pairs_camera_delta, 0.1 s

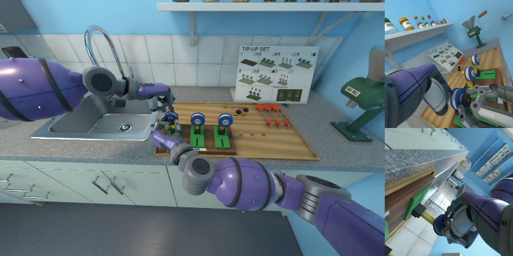R -81 -19 455, 5 -72 69, -100 0 8, 31, tips 15 24 124, 24 70 126, 7 70 125, -10 40 66. L -80 -65 473, 33 58 75, -74 65 -18, 0, tips 21 -44 80, 17 -51 125, 6 -44 74, -10 -40 66. Base. Head 2 44. Camera 425, 0 -72 -69

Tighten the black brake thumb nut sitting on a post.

R: position x=+0 y=+1 z=+2 rotation rx=-1.5 ry=+18.0 rz=-17.3 grip=-8 thumb thumb_x=+0 thumb_y=+5 thumb_z=+0 index index_x=+0 index_y=-7 index_z=-1 middle middle_x=+0 middle_y=-5 middle_z=+0 ring ring_x=+0 ring_y=+0 ring_z=-1 | L: position x=-1 y=+6 z=+5 rotation rx=-0.6 ry=-0.3 rz=+0.4 thumb thumb_x=+0 thumb_y=+0 thumb_z=+0 index index_x=+0 index_y=-3 index_z=+0 middle middle_x=+0 middle_y=+0 middle_z=+1 ring ring_x=+0 ring_y=+0 ring_z=+0 | base forward=+0 left=+0 turn_left=+0.0
